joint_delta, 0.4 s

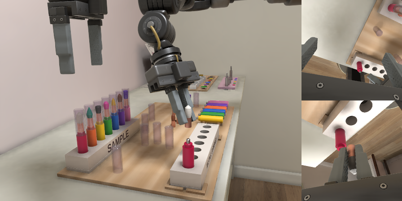R joints 89 -1 -98 79 -64 23 40, 453 92 139, -33 34 -88, -72 -69 1, 13. L joints 116 15 -123 73 -72 31 145, 623 212 274, 0 0 -100, 0 -100 0, 110. Torso joints 779. Base. Camera 424 650 315, 18 -95 -24, -98 -18 -4

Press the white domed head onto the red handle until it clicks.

R496455497465526482548487 L497500500500502497502500 T503 B500500500
